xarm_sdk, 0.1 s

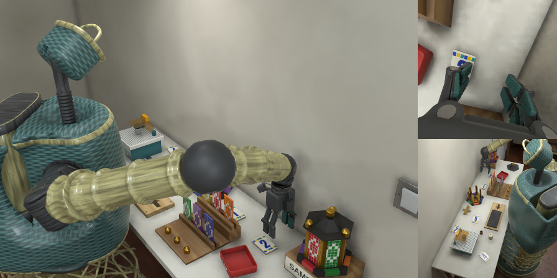R 702 2 849, 0 -1 -100, 77 64 0, 71. Base. Camera 599 -1143 1789, -9 88 -47, 100 9 -2
arm.set_servo_cartesian([701.6, 1.7, 849.0, -179.9, 0.5, 129.7])
arm.set_gripper_position(535)
base.move(0.0, 0.0, 0.0)

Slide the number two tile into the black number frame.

arm.set_servo_cartesian([701.5, 1.6, 849.2, -179.9, 0.5, 129.7])
